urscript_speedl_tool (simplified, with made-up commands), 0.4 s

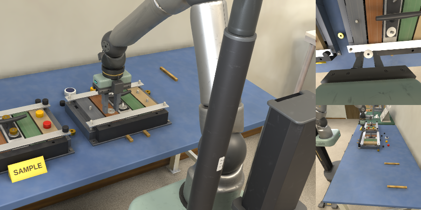R -72 706 1109, 0 100 0, 83 0 55, 28. Base. Camera 1592, 6 52 85, 99 -11 0

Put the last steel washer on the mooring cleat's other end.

speedl(in_tool([0.201, 0.120, -0.071, 0.00, 0.00, 0.00]), a=5)
rq_move(218)
set_base([0.000, 0.000, 0.000])
